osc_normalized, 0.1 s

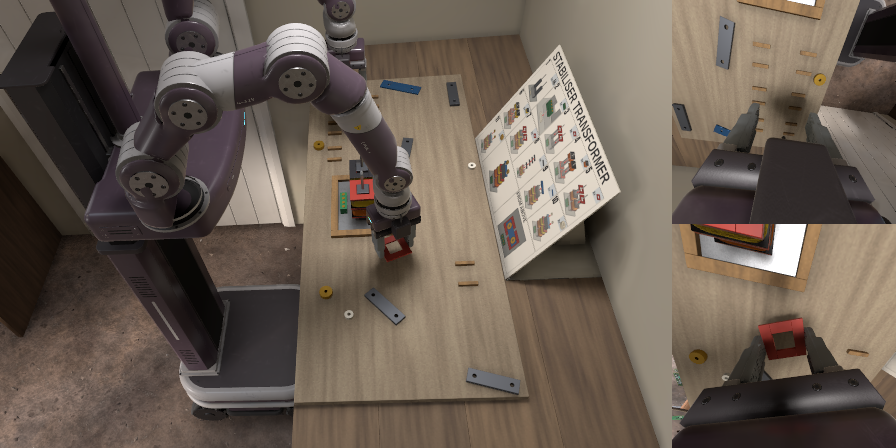R 456 -154 68, 1 0 -100, 93 38 1, 55. L 364 226 169, 0 0 -100, -100 2 0, 68. Base. Camera 428 -837 1007, -8 62 -78, 100 1 -9

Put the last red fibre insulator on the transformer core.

[-0.025, 0.077, 0.125, 0.005, -0.001, -0.055, 0.04, 0.000, 0.000, 0.000, 0.000, 0.000, 0.000, -0.44, 0.000, 0.000, 0.000]
